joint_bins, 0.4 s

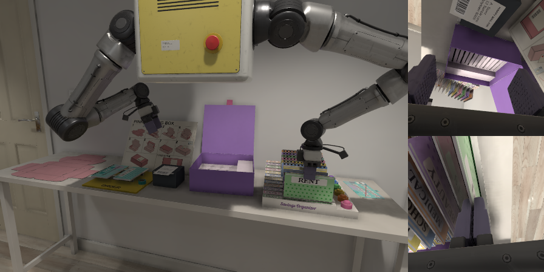R joints 35 75 -97 125 36 -55 -19, 215 -359 939, 0 0 -100, -100 2 0, 1. L joints -17 38 6 135 59 -97 -47, 290 291 1073, 9 -38 -92, 97 24 0, 94. Torso joints 647. Base. Camera -679 -203 1253, 95 26 -20, 26 -96 0

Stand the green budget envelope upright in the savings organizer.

125 130 127 121 132 146 121 1 128 128 128 128 128 128 128 254 128 128 128 128
